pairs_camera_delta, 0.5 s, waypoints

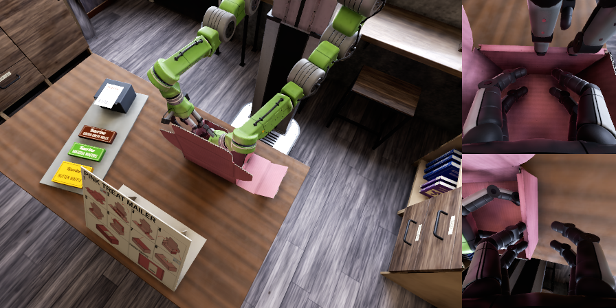R -161 -104 942, 18 54 82, -87 -30 39, 40, tips 18 -28 147, 18 28 146, -18 27 147, -18 -29 146. L -121 -40 972, -65 2 76, 47 -78 42, 39, tips 18 27 146, 18 -28 146, -18 -27 146, -18 27 146. Base. Camera 880, 3 -46 -89

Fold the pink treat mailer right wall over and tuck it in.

R: position x=+1 y=+3 z=+6 rotation rx=+0.9 ry=-1.0 rz=+1.0 grip=+1 thumb thumb_x=+0 thumb_y=+0 thumb_z=+0 index index_x=+0 index_y=+0 index_z=+0 middle middle_x=+0 middle_y=+0 middle_z=+0 ring ring_x=+0 ring_y=+3 ring_z=+3 | L: position x=+1 y=+2 z=+4 rotation rx=+0.1 ry=+0.4 rz=-0.1 grip=+4 thumb thumb_x=+1 thumb_y=+3 thumb_z=+1 index index_x=+0 index_y=-1 index_z=+1 middle middle_x=+0 middle_y=-2 middle_z=+1 ring ring_x=+0 ring_y=+6 ring_z=+2 | base forward=+0 left=+0 turn_left=+0.0
